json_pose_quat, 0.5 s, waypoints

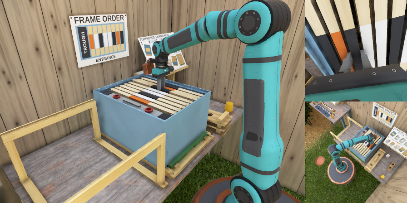R 646 -273 290, 1 0 -100, 14 99 0, 27. Base. Camera 95 644 716, 50 -75 -44, -83 -55 -1
{"arm": {"position": [0.646, -0.273, 0.290], "rotation": [0.003, 0.068, 0.998, -0.001], "gripper": 0.027}, "base": [0.000, 0.000, 0.000]}

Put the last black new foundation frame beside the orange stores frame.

{"arm": {"position": [0.645, -0.272, 0.301], "rotation": [0.002, 0.068, 0.998, 0.000], "gripper": 0.042}}
